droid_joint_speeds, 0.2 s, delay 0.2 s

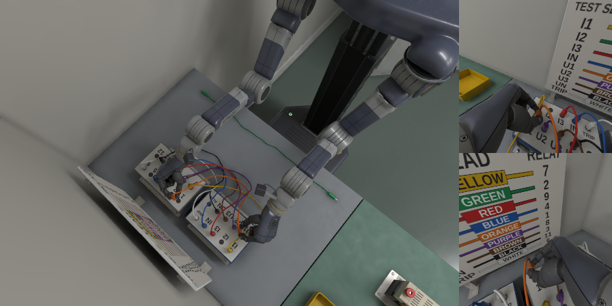R joints -9 56 5 55 -10 -56 63, 777 -114 150, 46 50 -73, 74 -68 0, 1, tips 16 35 124, 17 57 126, 6 45 62, -11 44 56, -22 42 51. L joints -17 44 16 76 -13 -65 58, 710 122 144, 46 -49 -74, -73 -69 0, 0, tips 15 -37 125, 16 -58 126, 7 -45 62, -10 -43 56, -22 -41 51. Torso joints 615. Base. Camera 765 182 1082, -22 -26 -94, -68 73 -5

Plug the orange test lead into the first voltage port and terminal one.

[0.00, -0.03, 0.00, -0.04, -0.01, 0.07, 0.02, 1.00, -0.013, -0.008, 0.004, -0.002, -0.007, -0.004, 0.000, 0.000, 0.000, 0.000, 0.000, 0.000, 0.000, 0.000, 0.000, 0.05, -0.04, 0.02, -0.02, 0.05, 0.06, -0.05, 1.00, 0.000, 0.000, 0.000, 0.000, 0.000, 0.000, 0.000, 0.000, 0.000, 0.000, 0.000, 0.000, 0.000, 0.000, 0.000, 0.000, 0.000, 0.000, 0.00]
